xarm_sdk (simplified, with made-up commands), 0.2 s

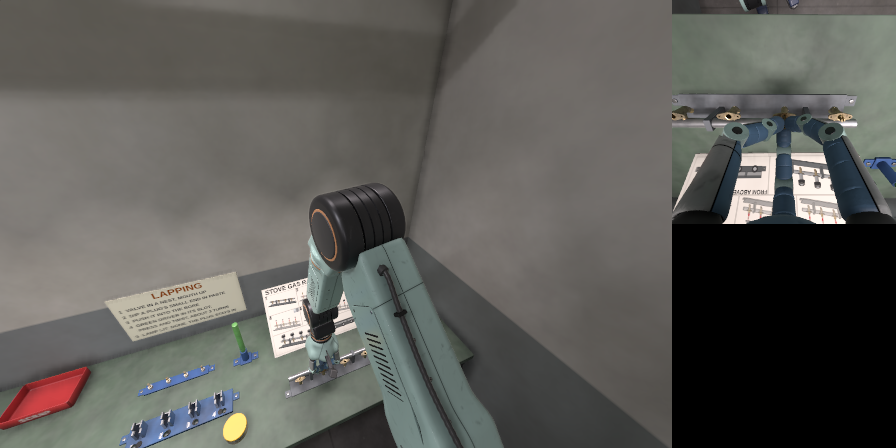R 365 -69 81, 0 0 -100, 75 66 0, 0, tips 0 -8 145, 8 5 145, -6 3 146. Base. Camera 41 152 800, 67 -56 -49, -64 -77 0
arm.set_servo_cartesian([365.0, -68.7, 81.3, -179.9, -0.1, 131.3])
arm.set_gripper_position(1)
arm.move_thumb(0.0, -8.0, 145.3)
arm.move_index(7.8, 4.8, 145.2)
arm.move_middle(-6.2, 3.3, 146.2)
base.move(0.0, 0.0, 0.0)

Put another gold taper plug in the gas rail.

arm.set_servo_cartesian([363.3, -67.2, 80.2, -179.9, -0.1, 131.3])
arm.set_gripper_position(0)
arm.move_thumb(1.0, -1.0, 141.5)
arm.move_index(-2.4, -3.5, 138.0)
arm.move_middle(0.6, 0.0, 142.2)
